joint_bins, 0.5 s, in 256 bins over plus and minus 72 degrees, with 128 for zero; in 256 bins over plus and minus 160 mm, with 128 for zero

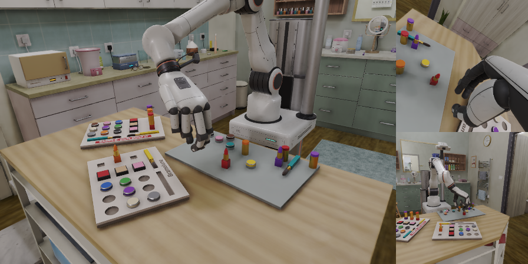R joints 6 20 92 18 78 -117, 630 77 102, 0 -1 -100, 29 96 -1, 23, tips 22 45 176, 33 90 177, 9 90 177, -14 57 92, -30 56 83. Torso joints 423. Base. Camera 1120 524 421, -69 -60 -40, -65 76 -3

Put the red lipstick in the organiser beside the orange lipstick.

117 116 144 133 119 132 51 128 125 129 128 129 129 128 129 129 128 128 129 127 128 129 128 128 128 128
